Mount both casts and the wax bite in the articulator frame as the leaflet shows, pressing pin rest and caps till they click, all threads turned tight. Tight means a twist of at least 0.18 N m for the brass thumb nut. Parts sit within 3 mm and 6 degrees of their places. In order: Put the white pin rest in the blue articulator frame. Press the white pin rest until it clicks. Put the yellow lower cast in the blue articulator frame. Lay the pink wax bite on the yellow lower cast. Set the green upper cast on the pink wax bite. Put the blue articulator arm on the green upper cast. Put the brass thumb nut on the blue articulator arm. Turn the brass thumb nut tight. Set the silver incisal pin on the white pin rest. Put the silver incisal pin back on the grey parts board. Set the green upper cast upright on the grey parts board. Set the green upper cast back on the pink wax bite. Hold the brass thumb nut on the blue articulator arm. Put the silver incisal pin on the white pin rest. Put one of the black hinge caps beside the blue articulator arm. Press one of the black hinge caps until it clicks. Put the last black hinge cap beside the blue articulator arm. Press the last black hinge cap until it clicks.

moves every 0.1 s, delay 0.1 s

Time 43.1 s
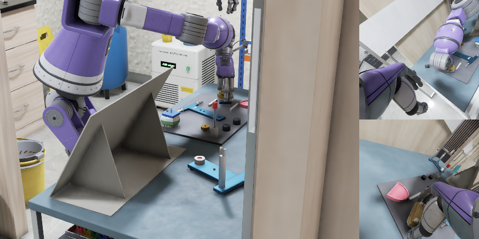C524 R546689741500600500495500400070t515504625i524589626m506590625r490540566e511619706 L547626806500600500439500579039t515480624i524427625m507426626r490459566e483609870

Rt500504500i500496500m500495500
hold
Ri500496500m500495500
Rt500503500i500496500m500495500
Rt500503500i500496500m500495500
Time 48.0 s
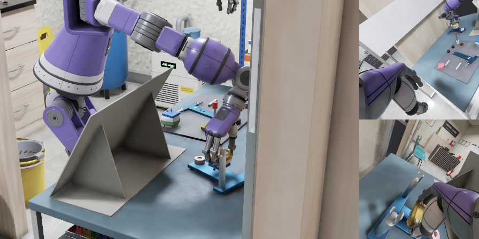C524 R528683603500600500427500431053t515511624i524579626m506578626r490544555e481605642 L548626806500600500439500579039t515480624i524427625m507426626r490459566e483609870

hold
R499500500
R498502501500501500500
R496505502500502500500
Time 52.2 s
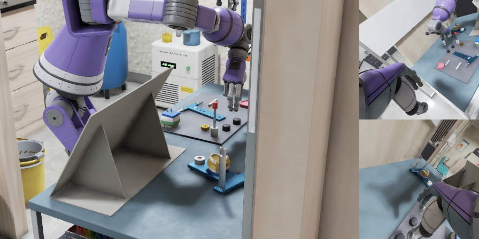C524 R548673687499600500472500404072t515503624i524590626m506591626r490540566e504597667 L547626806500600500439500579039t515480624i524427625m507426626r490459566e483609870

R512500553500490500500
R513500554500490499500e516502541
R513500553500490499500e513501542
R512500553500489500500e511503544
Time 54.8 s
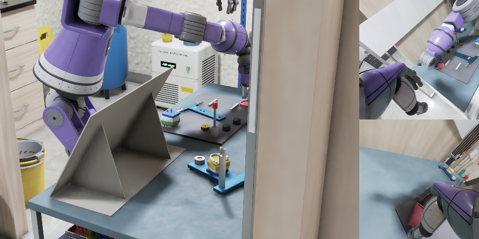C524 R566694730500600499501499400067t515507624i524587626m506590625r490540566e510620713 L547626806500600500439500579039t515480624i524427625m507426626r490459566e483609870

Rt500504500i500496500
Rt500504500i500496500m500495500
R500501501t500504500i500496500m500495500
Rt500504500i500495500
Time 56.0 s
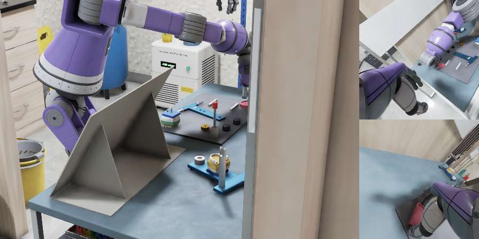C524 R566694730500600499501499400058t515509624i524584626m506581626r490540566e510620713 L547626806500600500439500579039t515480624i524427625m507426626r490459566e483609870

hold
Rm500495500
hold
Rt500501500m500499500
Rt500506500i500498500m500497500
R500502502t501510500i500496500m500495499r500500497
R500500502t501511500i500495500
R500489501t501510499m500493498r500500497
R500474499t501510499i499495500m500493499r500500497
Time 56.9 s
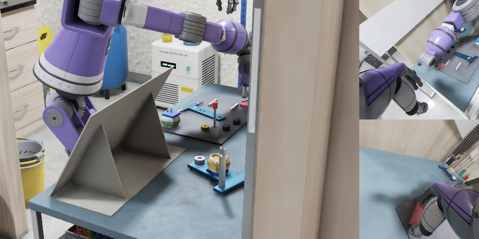C524 R566693731500600500501500400055t515512625i524583626m506581625r490540563e511619712 L547626807500600500439500579039t515480624i524427625m507426626r490459566e483609870

R499459494500501500500
R496455487500503500500t500510499m500494499r500500497
R492463471500506500500
R488478456500508500500r500501497
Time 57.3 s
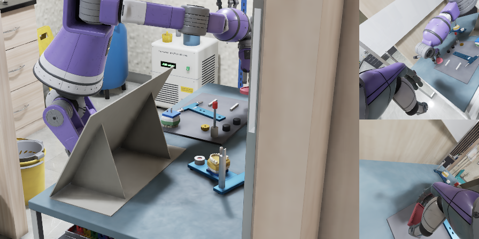C524 R564676725501600500497500400054t515512624i523582626m506580625r490540560e513610701 L547626807500600500439500579039t515480624i524427625m507426626r490459566e483609870

R485490447500510501500
R485496444500511501500e492487451
R484500444500511501500i500496499r500501498e490483455
R485500444500510501500e487487457
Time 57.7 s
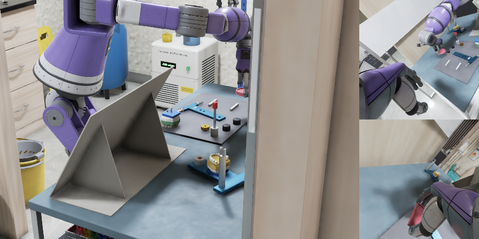C524 R558674704501600500483500401054t515512624i523582626m506580625r490542557e509605681 L547626806500600500439500579039t515480624i524427625m507426626r490459566e483609870

R484500444500510501500e484494458
R485501445500510501500e482497461
R484501445500511500500e480498462
R485500446500511500500e479497465
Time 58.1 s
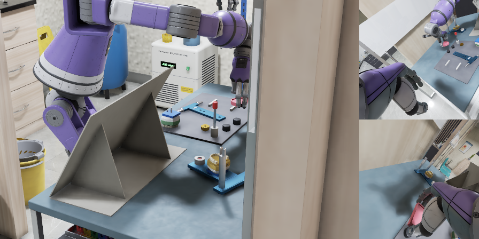C524 R551674681500600500469500405054t515512624i524582625m506580625r490542556e501603664 L548626806500600500439500579039t515480624i524427625m507426626r490459566e483609870

R485500446500510501500
R485500446500510501500
R485500445499510500500
R485500445499510500500
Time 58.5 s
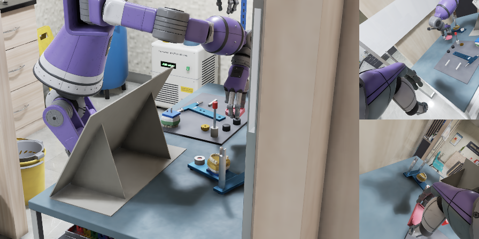C524 R544674659500600500455500411054t515512624i524582625m506580625r490542556e492603651 L547626806500600500439500579039t515480624i524427625m507426626r490459566e483609870

R485500446500510500500e479497479
R485500445500511500500e479496481
R485500444499510500500e482498484
R484500444499510501500e483501486
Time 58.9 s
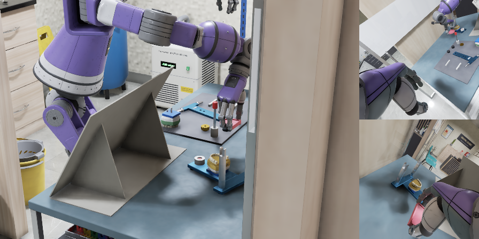C524 R538674637500600500443500418054t515512624i524582625m506580625r490542556e483602643 L547626806500600500439500579039t515480624i524427625m507426626r490459566e483609870

R484499444500510500500t499510499i500496500r500501500e483501487
R485500447500510500500e487502491
R485501445499510500500e492502494
R486501449499510500500
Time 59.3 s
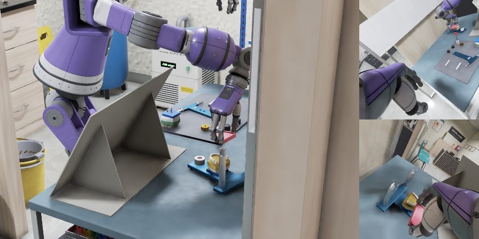C524 R531674614499600500432500427054t514512624i524582625m506580625r490543556e478603640 L547626806500600500439500579039t515480624i524427625m507426626r490459566e483609870

R489507463500507500500
R494511478500504500500
R498510490
hold
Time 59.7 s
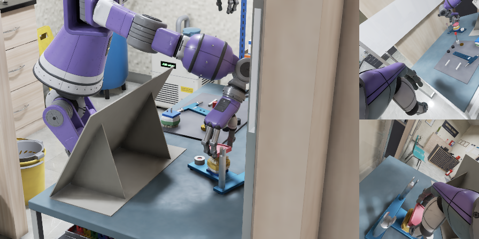C524 R528677603499600501426500432054t514512624i524582625m506580625r490543556e478606640 L547626806500600500439500579039t515480624i524427625m507426626r490459566e483609870

hold
hold
R501503501
R501506501
R501508501
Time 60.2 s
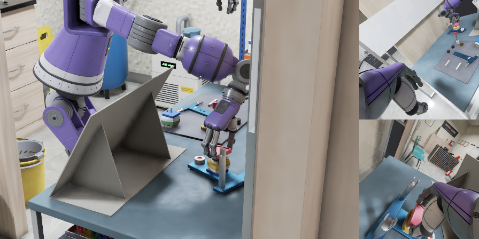C524 R528678603499600500427500432054t514512624i524582625m506580625r490543556e478606640 L547626806500600500439500579039t515480624i524427625m507426626r490459566e483609870

R501507501
R501507501
R500507500
hold
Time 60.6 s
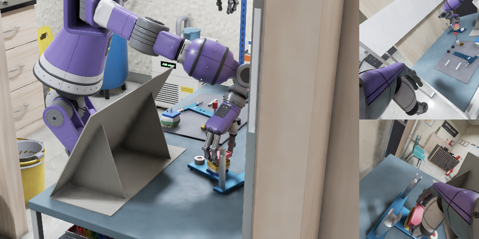C524 R528681603499600500427500432054t514512624i524582625m506580625r490543556e479608641 L547626806500600500439500579039t515480624i524427625m507426626r490459566e483609870

hold
R500502500500499500500t501510499
hold
hold
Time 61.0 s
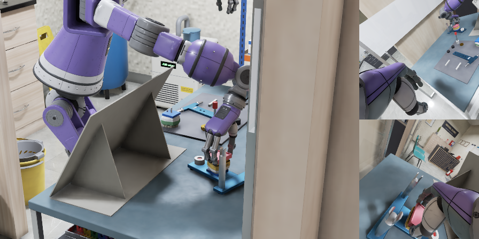C524 R528681603499600500427499431055t514511624i524582625m506580625r490543556e479608641 L547626807500600500439500579039t515480624i524427625m507426626r490459566e483609870

Rt501508500i500497500m500496500
Rt500503500i500499500m500499500
Rt500499500i500501500m500501500
Rt500499500i500502500m500501500
Rt500498500i500502500m500502500
Rt500498500i500503500m500502500
Rt500495500i500505500m500507500r500499501
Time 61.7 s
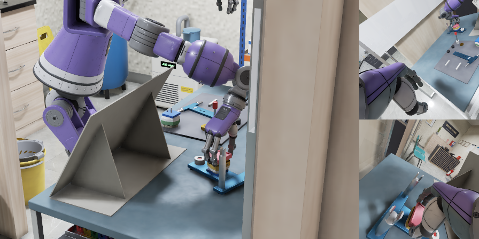C524 R528682603499600500427500431059t514509624i524584625m506582625r490543556e479608641 L548626806500600500439500579039t515480624i524427625m507426626r490459566e483609870

Rt500494500i500505500m500507500r500499505
Rt501496500i500504500m500506500r500497507
Rr500498507
R500498500r500499505
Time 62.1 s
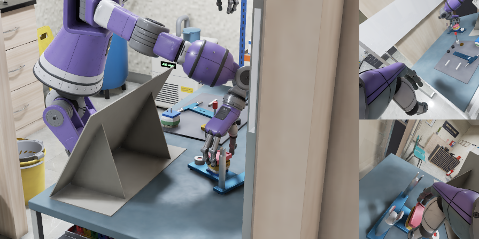C524 R528682603499600500427500431070t515504624i524590625m506589625r490540563e479608641 L547626806500600500439500579039t515480624i524427625m507426626r490459566e483609870

R500487500r500500503
R500476502
R502469517500495500500r500500501
R504470534500489500500
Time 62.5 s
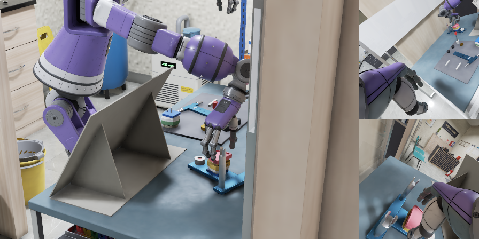C524 R528674605499600500429500430071t515504624i524590625m506590625r490540566e477604639 L548626806500600500439500579039t515480624i524427625m507426626r490459566e483609870

R506473548500484500500e487481492
R505479554500482500500e494485496
R506481559500481500500e498488499
R506481558501480500500e503490502
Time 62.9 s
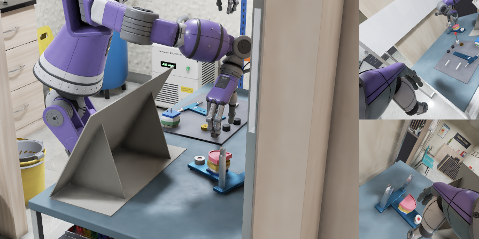C524 R530665623500600499445499417071t515504624i524590625m506590625r490540566e473599637 L547626806500600500439500579039t515480624i524427625m507426626r490459566e483609870

R506483559501476500500
R506484557501470500500
R506487553501462501500
R506491546501456501500e497492499
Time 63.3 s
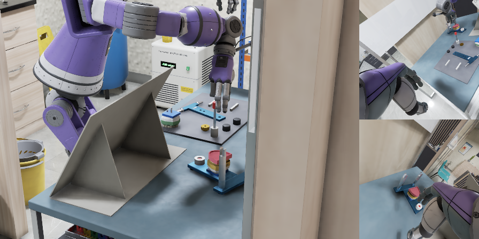C524 R534657649500600499487500401071t515504624i524590625m506590625r490540566e474595637 L548626807500600500439500579039t515480624i524427625m507426626r490459566e483609870

R504494538500453500500e489493494
R503496531500453500500e483497491
R503497528501454500500e479500489
R504497528501453500500e479500490
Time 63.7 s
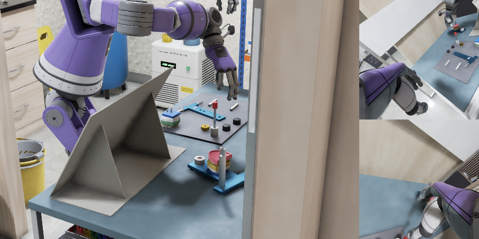C524 R536655663500600499550499414071t515504624i524590625m506590625r490540566e468593635 L547626806500600500439500579039t515480624i524427625m507426626r490459566e483609870

R504499528501452500500e478502490
R504498528501452500500
R504497527501453500500
R503498527500453500500
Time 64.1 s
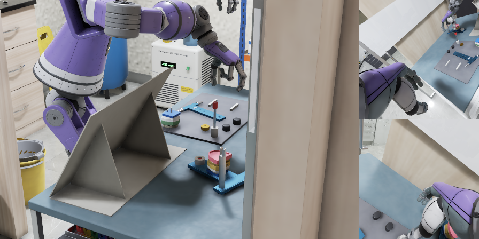C524 R538654675500600499593500464071t515504624i524590625m506590625r490540566e461594631 L547626806500600500439500579039t515480624i524427625m507426626r490459566e483609870

R504498528501452500500
R504498528501452500500e497497499
R504498527501454500500
R504497527501453500500
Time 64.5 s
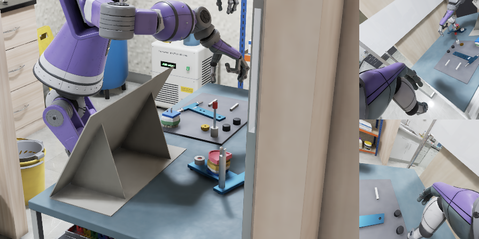C524 R539654686500600499595501531071t515504624i524590625m506590625r490540566e459593631 L547626806500600500439500579039t515480624i524427625m507426626r490459566e483609870

R504497526501454500500
R504497526501453500500
R500499524501453501500
R496499521501453501500
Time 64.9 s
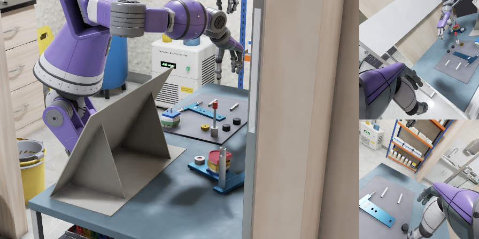C524 R540652697500600499556501583071t515504624i524590625m506590625r490540566e468594635 L547626806500600500439500579039t515480624i524427625m507426626r490459566e483609870

R491501519501452500500e526506514
R487502516501453500500e528504517
R483503514500452500500e526505517
R480504511500453500500e524506517
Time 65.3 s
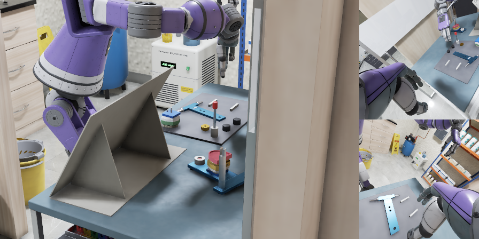C524 R535653704500600500492500600071t515504624i524590625m506590625r490540566e479596641 L547626806500600500439500579039t515480624i524427625m507426626r490459566e483609870

R478504510500452500500e524504519
R477504509499452500500e523503520
R477504509499453500500e523502521
R477505509499453501500e522501522
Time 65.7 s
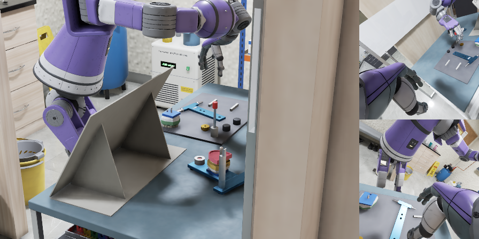C524 R526654708501600501432500573071t515504624i524590625m506590625r490540566e489597648 L548626806500600500439500579039t515480624i524427625m507426626r490459566e483609870

R478505509499453501500e521500523
R477504509499452500500e520499523
R477505509499452500500e518499522
R477504509499452500500e517500523
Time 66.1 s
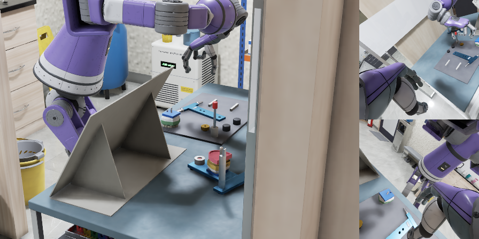C524 R517657712500600500401500515071t515504624i524590625m506590625r490540566e497598657 L547626806500600500439500579039t515480624i524427625m507426626r490459566e483609870

R477503510499452500500e515494523
R477504510499452500500e515484526
R478504509500454500500e513476527
R478504509500454500500e512482526
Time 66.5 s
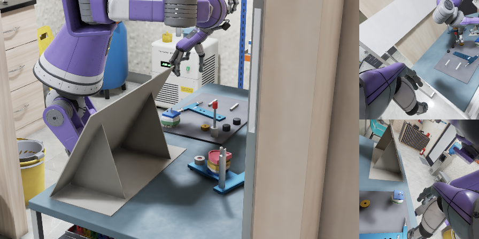C524 R507658716501600500413501450071t515504624i524590625m506590625r490540566e503592667 L548626806500600500439500579039t515480624i524427625m507426626r490459566e483609870

R480503508500460500500e509486523
R484503506500469501500e507486521
R492500503500483500500e503486514
R497501501500494500500
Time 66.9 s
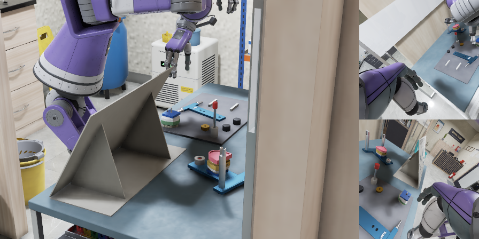C524 R501659719500600500444500417071t515504624i524590625m506590625r490540566e506586674 L547626806500600500439500579039t515480624i524427625m507426626r490459566e483609870

hold
hold
hold
R500500500 B498495498
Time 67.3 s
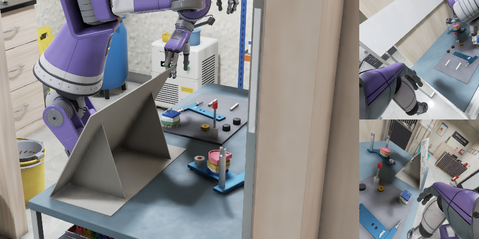C524 R501659719501600500445501417071t515504624i524590625m506590625r490540566e506586675 L548626806500600500439500579039t515480624i524427625m507426626r490459566e483609870

B495488496
B491479493
R498500497500500500500 B488473491
R499500498 B486468489
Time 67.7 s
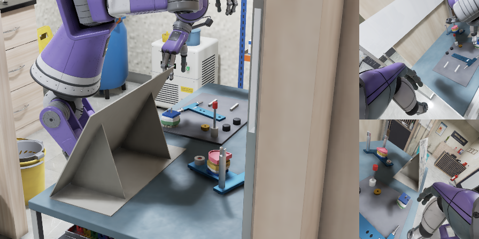C524 R496659711500600500443500418071t515504624i524590625m506590625r490540566e500586667 L545626798500600500440500580039t515480624i524427625m507426626r490459566e481609862

B486468489
B488470489
B490476491
B493483494
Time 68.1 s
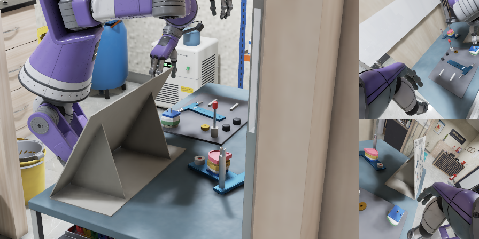C524 R488659697500600500441500420071t515504624i524590625m506590625r490540566e491586653 L539626782500600500442500582039t515480624i524427625m507426626r490459566e478609849

B496492497
hold
hold
hold
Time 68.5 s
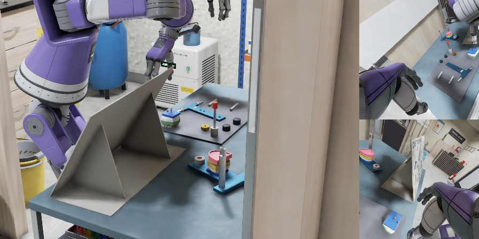C524 R487659695500600500440500420071t515504624i524590625m506590625r490540566e489586651 L538626780500600500443500582039t515480624i524427625m507426626r490459566e477609847

hold
hold
hold
hold
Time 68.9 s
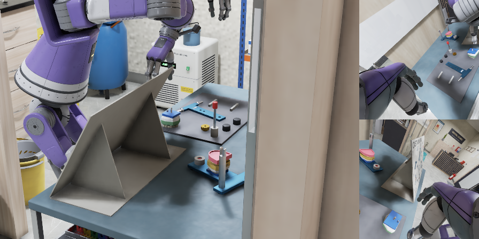C524 R487659695500600500440500420071t515504624i524590625m506590625r490540566e489586651 L538626780500600500443500582039t515480624i524427625m507426626r490459566e477609847

R503510498
R505521496
R507530495
R508532495
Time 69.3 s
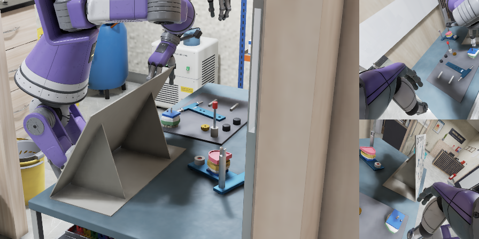C524 R488664694500600500440500420071t515504624i524590625m506590625r490540566e490589651 L538626780500600500443500582039t515480624i524427625m507426626r490459566e477609847

R508534495e503518502
R508534494500500500500e502517502
R507533495e502518503
R505530497e502518503
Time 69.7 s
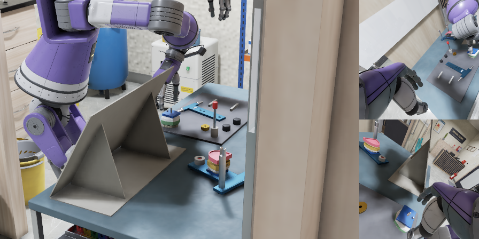C524 R491678692500600500440500420071t515504624i524590625m506590625r490540566e491597651 L538626780500600500443500582039t515480624i524427625m507426626r490459566e477609847

R502526498e502516503
R501519499
R500515500
R500513500
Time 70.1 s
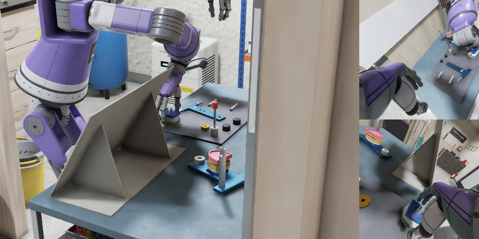C524 R492689691500600500440500420071t515504624i524590625m506590625r490540566e492604653 L538626780500600500443500582039t515480624i524427625m507426626r490459566e477609847

R500509500
hold
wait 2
R500500500t500506500i500494500m500495500
hold
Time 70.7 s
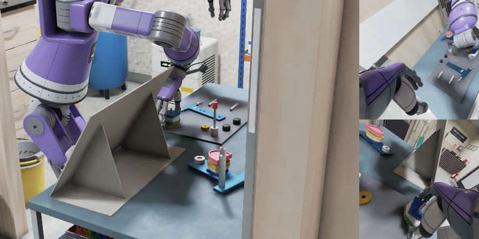C524 R492691691500600500440500420071t515504624i524590625m506590625r490540566e492606653 L538626780500600500443500582039t515480624i524427625m507426626r490459566e477609847

Rt500506500m500495500
Rt500505500i500495500m500495500
Rt500505500i500495500m500495500
Ri500495500m500495500
